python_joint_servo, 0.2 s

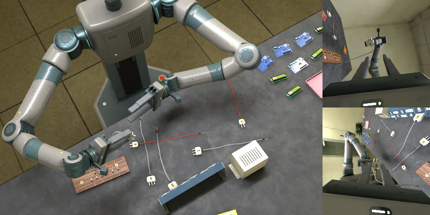R joints 78 53 -62 94 -40 84 -153, 547 -181 1062, -30 82 -49, 14 -47 -87, 35. L joints 88 27 -118 136 123 57 35, 466 -126 1056, 37 -89 28, -10 26 96, 52. Torso joints 617. Base. Camera 1231 -215 2573, -43 12 -89, 42 90 -8
right.servo_j([1.358, 0.925, -1.080, 1.643, -0.702, 1.467, -2.678])
right.gripper.move(0.035)
left.servo_j([1.536, 0.468, -2.056, 2.374, 2.141, 0.988, 0.617])
left.gripper.move(0.052)
torso.move(0.617)
base.move(0.000, 0.000, 0.000)

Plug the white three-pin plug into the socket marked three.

right.servo_j([1.490, 0.806, -1.200, 1.658, -0.926, 1.415, -2.517])
right.gripper.move(0.000)
left.servo_j([1.517, 0.538, -2.083, 2.419, 2.076, 0.972, 0.622])
torso.move(0.615)
